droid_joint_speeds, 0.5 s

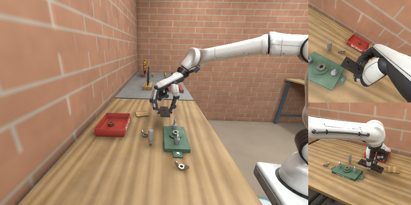R joints 25 9 94 16 61 -61, 647 -136 932, -1 14 -99, 99 13 1, 38, tips 21 37 176, 34 97 178, 9 97 177, -14 59 81, -31 59 73. Torso joints 305. Base. Camera 592 552 1223, 15 -93 -35, -99 -16 2

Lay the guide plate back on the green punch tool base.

[-0.41, -0.45, 0.40, -0.36, -0.26, 0.60, 0.83, 0.000, -0.003, 0.001, 0.001, 0.002, 0.001, 0.000, 0.000, 0.000, 0.000, 0.000, 0.000, 0.000, 0.000, 0.000, 0.000, 0.000, 0.000, 0.000]
